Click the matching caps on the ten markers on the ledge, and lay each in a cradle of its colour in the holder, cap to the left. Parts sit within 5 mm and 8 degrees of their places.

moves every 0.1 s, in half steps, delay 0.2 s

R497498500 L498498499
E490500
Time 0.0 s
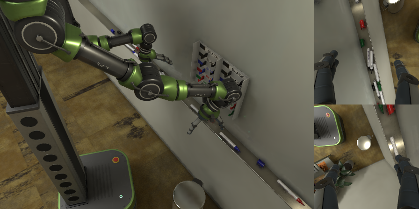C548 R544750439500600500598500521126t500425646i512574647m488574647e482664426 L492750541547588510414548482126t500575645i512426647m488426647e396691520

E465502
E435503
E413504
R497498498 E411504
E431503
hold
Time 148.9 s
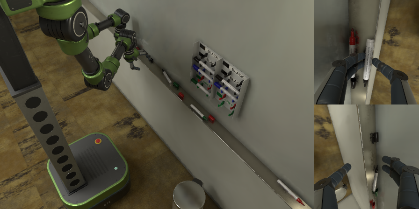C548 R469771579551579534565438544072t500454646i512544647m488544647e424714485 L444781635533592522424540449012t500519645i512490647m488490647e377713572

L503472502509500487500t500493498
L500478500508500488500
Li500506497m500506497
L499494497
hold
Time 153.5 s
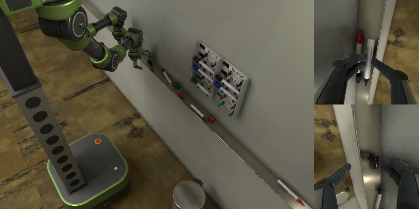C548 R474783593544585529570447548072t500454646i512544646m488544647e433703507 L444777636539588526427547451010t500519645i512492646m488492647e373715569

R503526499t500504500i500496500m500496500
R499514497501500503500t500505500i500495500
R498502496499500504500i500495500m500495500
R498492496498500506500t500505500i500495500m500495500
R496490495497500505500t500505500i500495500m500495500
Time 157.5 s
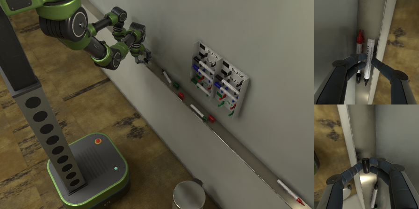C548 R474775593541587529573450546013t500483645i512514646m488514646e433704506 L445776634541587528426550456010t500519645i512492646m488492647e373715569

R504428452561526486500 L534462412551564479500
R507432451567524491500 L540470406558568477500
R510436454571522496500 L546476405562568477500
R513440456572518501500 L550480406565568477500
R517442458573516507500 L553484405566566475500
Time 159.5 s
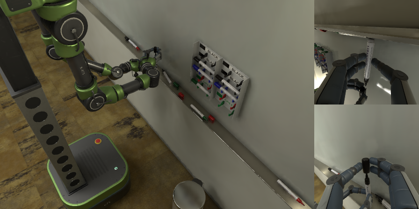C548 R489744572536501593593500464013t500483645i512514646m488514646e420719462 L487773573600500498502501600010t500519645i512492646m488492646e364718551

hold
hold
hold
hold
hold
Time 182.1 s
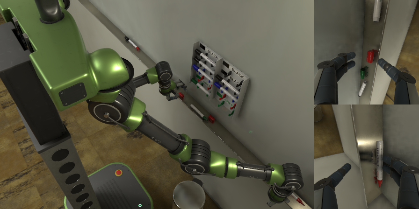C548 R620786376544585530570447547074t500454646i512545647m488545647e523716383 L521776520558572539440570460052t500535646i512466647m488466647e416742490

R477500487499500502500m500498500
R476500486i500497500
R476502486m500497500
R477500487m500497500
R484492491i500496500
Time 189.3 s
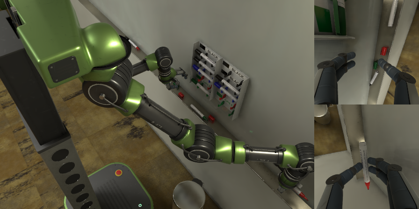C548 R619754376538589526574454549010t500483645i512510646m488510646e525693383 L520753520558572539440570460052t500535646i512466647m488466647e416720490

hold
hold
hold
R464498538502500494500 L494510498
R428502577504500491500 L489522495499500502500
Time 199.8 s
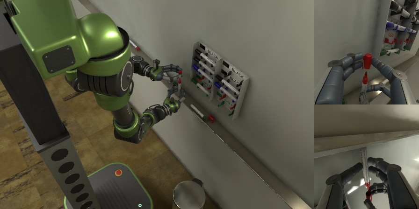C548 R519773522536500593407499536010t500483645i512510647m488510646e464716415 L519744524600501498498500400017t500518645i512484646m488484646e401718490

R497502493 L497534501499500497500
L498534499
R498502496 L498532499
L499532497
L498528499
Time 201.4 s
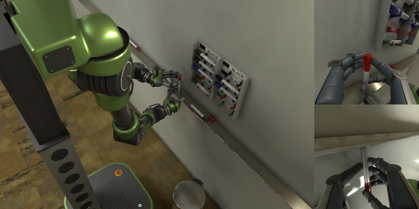C548 R519773522536503593407499536009t500483645i512510647m488510646e463716413 L519755525600500498498499400018t500519646i512484647m488484647e404718493

Lt500502500i500496500m500496500
Lt500502500
Lt500501500
Li500499500
L499498497i500499500m500499500
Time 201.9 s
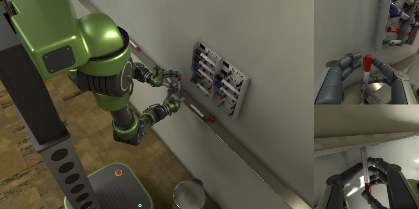C548 R519773522536503593407499536009t500484644i512509646m488510646e463716413 L519755525600500498498500400026t500522646i512480647m488480647e404718493

L499494497
L499482497
L498464499
L498452499
L497450498
L499458484
L500474461
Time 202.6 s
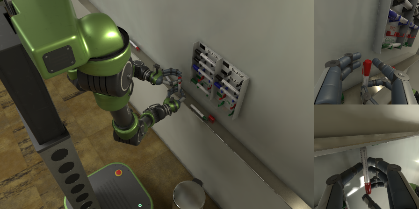C548 R519773522536503593407499536009t500484644i512509646m488510646e463716413 L519750524600500498498499400026t500522646i512479647m488479647e402718491

L501490452
L500502464503500499500
L500508483
L499516494
L498520499500500500500
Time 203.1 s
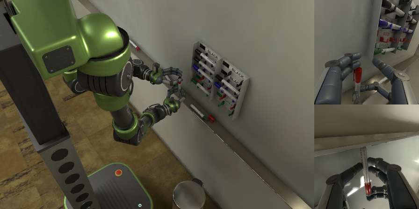C548 R519773522536503593407499536009t500484644i512509646m488510646e463716413 L519746518600500498498501400026t500522646i512479647m488479647e398718488

L500522500
L498526499
L498532496
L496534495
Lm500501499
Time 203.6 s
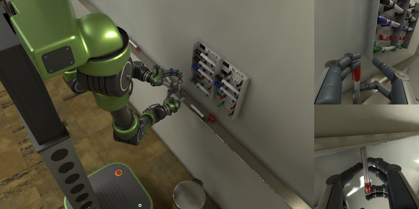C548 R519773522536503593407499536009t500484644i512509646m488509646e463716413 L520748518600498498498502400027t500522646i512479647m488478647e400718489

hold
L497530498m500502499
hold
hold
L482508498t500504500i500496500m500498500
L468490497t500513500i500487500m500488500
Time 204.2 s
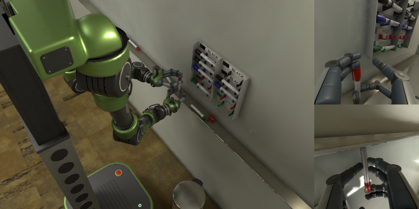C548 R519773522536503593407499536009t500483644i512509646m488509646e463716413 L520748518600497498498504400027t500522646i512479647m488478647e400718489

R501498498 L450482502495498507500t500520500i500479500m500477499
R503494495 L439478511500498507500t500519500i500480500m500473498
R502484489503502507500 L435484524510494510500m500478498
R504472481506504516500 L437494535518494512500m500494500
R508458464513506533500 L442504545525492517500m500503501
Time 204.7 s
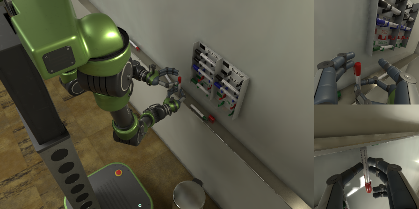C548 R519773522536503593407499536008t500484644i512510646m488510647e463717411 L512746520600501499499503400068t500542646i512459647m488455646e393719483

R515452447522510549500 L447510553528490519500
R520450429530512566500 L452512557531490521500
R522452415536514578500 L455514559530490523500
R522452408540514586500 L455514559530492523500m500501500
R523452407544514588500 L455514559529492525500
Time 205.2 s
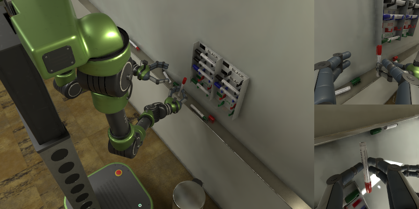C548 R522765512541503591414466539008t500484644i512510646m488510647e457718393 L500747530599513506503522402073t500545646i512456647m488455646e390718479

R523454409545514587500i500485493m500484493 L458516558529494522500
R524456415546514582500 L460516558529494522500
R525460418545514579500 L462516559527496521500
R528462420546514578500 L463516557525496520500
R531466419548514579500 L460518558525498520500
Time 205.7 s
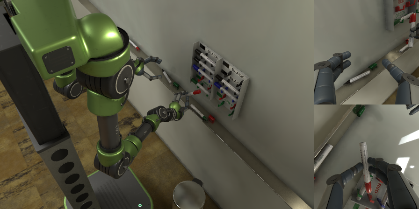C548 R527756493549502587456414527008t500484644i512510646m488510647e447716378 L492751543595527515502542409073t500545646i512456647m488455646e392718479

R535466420551514581500 L460518558525498520500
R537466421556514582500 L461518561526498523500
R539464422558514581500 L460520562525498524500
R540462421559514580500 L461520563525498524500
R543464420562514579500 L461522563524500526500
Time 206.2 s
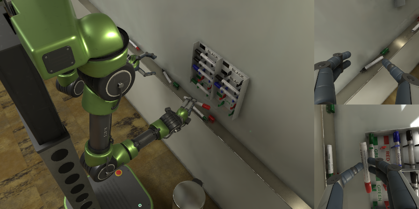C548 R536749474558502582519402490008t500484644i512510646m488510647e436715380 L483756557590538523495560420073t500545646i512456647m488455646e394718482

R544466421563514577500 L464522563522502527500
R546468422563514577500 L464522563520502528500
R550470423564514576500 L466522564518502530500
R552474424566514574500 L464522563518502530500
R554476425567514572500 L466522564517504531500
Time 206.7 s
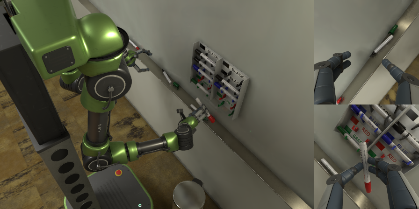C548 R544742459564502577559436452008t500484644i512510646m488510647e436716390 L476760570583549528484569430073t500545646i512456647m488455646e397718489

R554476425568514571500 L464522563516504530500
R555476426569514569500 L466522564515506532500
R557478428571514570500 L466524564513506531500
R559480429572514569500 L470526565512508532500
R562480431573514567500 L470526565510508531500
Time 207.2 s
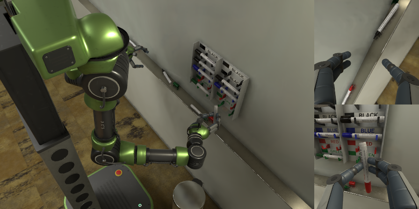C548 R556737444571501570570502429008t500484644i512510646m488510647e445718395 L469766584572562532466571439073t500545646i512456647m488455646e401717498

R564484432574514565500 L472526566510508531500
R567486434575514564500 L470526565507510532500
R570488437576516562500 L470526565506510531500
R571488439577516560500 L471526563504510529500
R570490441577516558500 L475524558504510527500
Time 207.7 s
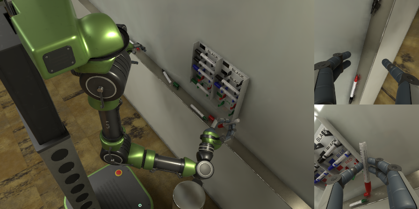C548 R571734428578501563542573446008t500484644i512510646m488510647e454718394 L462773599557575532445565448073t500545646i512456647m488455646e406714511

R564490442575514554500 L479520549503508524500
R558492447568512546500 L483514539502506518500
R549492456558510540500 L486510527503506514500
R535494470541508528500 L491506516502504508500
R519496484523506516500
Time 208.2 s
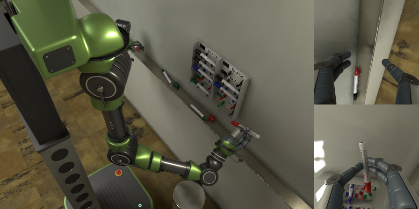C548 R584732416583500556506599490008t500484644i512510646m488510647e459718394 L458777609547583531432556453073t500545646i512456647m488455646e411710521

hold
L498498499
hold
hold
hold
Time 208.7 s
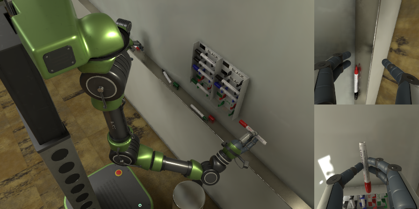C548 R587732414584500554499600500008t500484644i512510646m488510647e460718394 L457778610546584531431555453073t500545646i512456647m488455646e411710522

hold
R499498497
R501498496
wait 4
B500504500
B500514500
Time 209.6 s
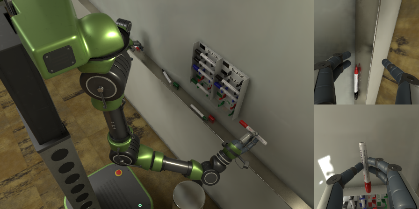C548 R587732414584500554499600500008t500484644i512510646m488510647e460718394 L457778610546584531431555453073t500545646i512456647m488455646e411710522

Rt500515494m500483492 B500528500
B500541500
B500552500
B500559500
B500562500
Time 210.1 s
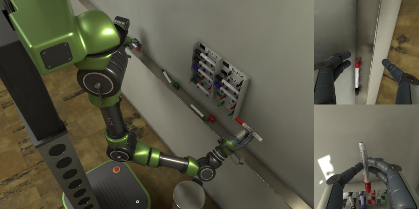C548 R581732423584500554499600501008t500484644i512510646m488510646e451718407 L451777620545584531430555454073t500545646i512456647m488455646e403710536

B501560500
B501555500
R502502494 B500547500
B500537500
B500524500
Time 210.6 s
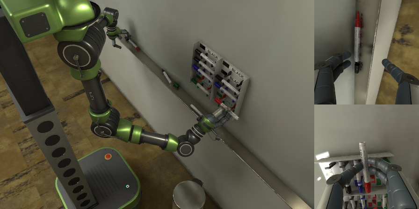C548 R563731450584500554500600500008t500484644i512510646m488510646e435718431 L434778647546584530431555453073t500545646i512456647m488455646e386710560

B500511500
hold
hold
hold
hold
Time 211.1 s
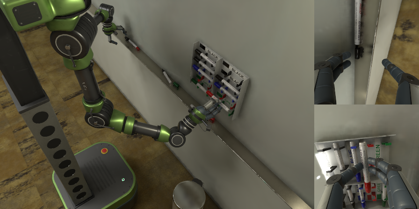C548 R559732457584500554499600500008t500484644i512510646m488510646e432718437 L429778653546584531431555454073t500545646i512456647m488455646e383710565

hold
hold
hold
hold
hold
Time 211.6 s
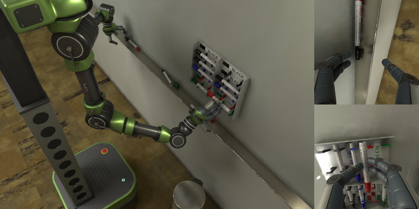C548 R558732457584500554499600500008t500484644i512510646m488510646e431718437 L429778654546584531431555453073t500545646i512456647m488455646e383710565

R516500509500498500500
R533500523
R543498532
R542502531500498500500
R531504521
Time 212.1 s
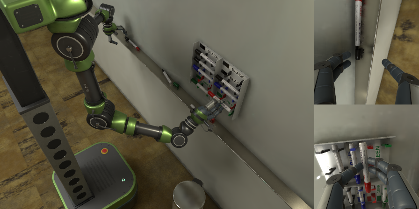C548 R562732459584500554500600500008t500484644i512510646m488510646e436718436 L429778653546584531431555454073t500545646i512456647m488455646e383710565

R521508512
R509512504
R503516502t500511496i500489496m500487494
R500514500t500504499i500496499m500496498
Rt500499500i500501500m500501500
